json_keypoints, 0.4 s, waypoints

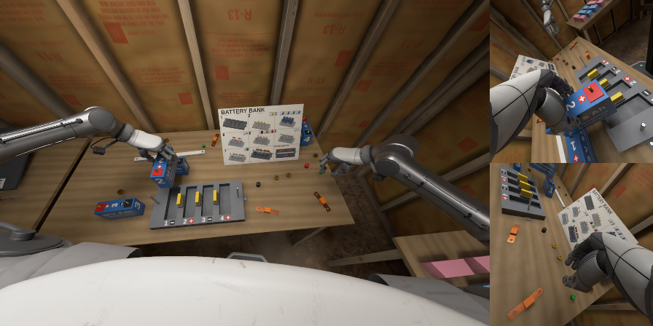R 507 -301 193, 0 0 -100, 55 83 0, 21, tips 15 32 134, 26 69 135, 7 70 135, -11 43 71. L 475 376 222, 0 1 -100, -16 99 1, 44, tips 14 -22 134, 27 -81 136, 7 -82 135, -11 -46 60. Base. Head 5 55. Camera 128 8 759, 57 5 -82, 9 -100 0
{"right": {"points": [507.3, -300.7, 313.5, 495.9, -317.9, 193.5, 518.7, -283.3, 193.5], "thumb": [15.5, 31.7, 133.9], "index": [25.9, 69.2, 134.9], "middle": [6.7, 69.5, 134.8], "ring": [-11.0, 43.4, 70.9]}, "left": {"points": [474.8, 374.5, 341.6, 469.6, 407.1, 221.9, 480.0, 344.0, 221.4], "thumb": [13.8, -21.6, 134.1], "index": [26.8, -81.4, 135.5], "middle": [7.4, -81.9, 135.1], "ring": [-10.8, -46.3, 60.1]}, "base": [0.0, 0.0, 0.000], "head": [0.093, 0.961]}

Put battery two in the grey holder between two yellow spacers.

{"right": {"points": [507.0, -300.1, 313.3, 495.8, -317.5, 193.3, 518.3, -283.1, 193.3], "thumb": [15.6, 32.3, 133.9], "index": [25.8, 69.0, 134.9], "middle": [7.7, 68.7, 134.8], "ring": [-11.0, 43.6, 70.6]}, "left": {"points": [411.4, 299.7, 321.7, 408.2, 324.3, 201.6, 414.9, 274.4, 201.7], "thumb": [21.8, -76.6, 107.1], "index": [22.9, -50.5, 125.5], "middle": [5.9, -52.7, 124.0], "ring": [-10.8, -46.1, 60.4]}, "base": [-0.2, 0.1, 0.000], "head": [0.095, 0.961]}
